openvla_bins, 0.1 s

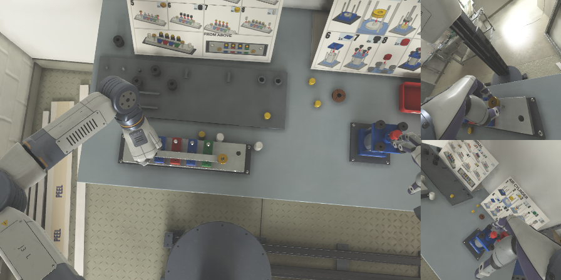R 456 61 852, -1 16 99, -22 -96 15, 96, tips 15 -12 123, 21 106 124, 4 106 125, -13 107 122, -28 104 102. L -180 30 984, -1 15 99, -37 -92 14, 10, tips 19 -29 124, 15 -65 125, 6 -45 63, -10 -42 56, -22 -41 51. Camera 1078, 1 -16 -99

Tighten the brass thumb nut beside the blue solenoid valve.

128 128 128 128 128 128 255 128 128 128 128 128 128 128 128 128 128 128 128 128 128 128 128 128 128 128 128 133 0 128 128 128 128 128 128 128 128 128 128 128 128 128 128 128
